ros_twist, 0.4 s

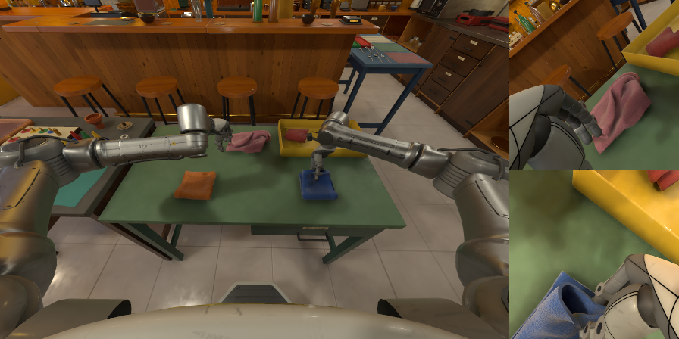R 577 -265 835, -67 3 -75, 75 -4 -67, 0, tips 16 39 136, 26 54 136, 7 56 136, -11 51 132. L 659 119 948, 9 -3 -100, -96 26 -10, 42, tips 14 -22 134, 25 -80 135, 7 -80 135, -11 -80 131. Base. Head 0 50. Camera 133 -1 1414, 64 0 -77, 0 -100 0

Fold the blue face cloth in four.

right_twist: {linear: {x: 0.012, y: 0.008, z: -0.013}, angular: {x: -0.02, y: -0.35, z: 0.01}}
right_gripper: {position: 0.000}
right_thumb: {thumb_x: -0.008, thumb_y: -0.054, thumb_z: 0.018}
right_index: {index_x: 0.006, index_y: 0.048, index_z: 0.012}
right_middle: {middle_x: 0.002, middle_y: 0.031, middle_z: 0.006}
right_ring: {ring_x: 0.000, ring_y: 0.026, ring_z: 0.000}
left_twist: {linear: {x: 0.000, y: 0.000, z: 0.000}, angular: {x: 0.00, y: 0.00, z: 0.00}}
left_gripper: {position: 0.042}
left_thumb: {thumb_x: 0.000, thumb_y: 0.000, thumb_z: 0.000}
left_index: {index_x: 0.000, index_y: 0.000, index_z: 0.000}
left_middle: {middle_x: 0.000, middle_y: 0.000, middle_z: 0.000}
left_ring: {ring_x: 0.000, ring_y: 0.000, ring_z: 0.000}
cmd_vel: {linear: {x: 0.000, y: 0.000}, angular: {z: 0.000}}
head: {pan: 0.00, tilt: 0.00}
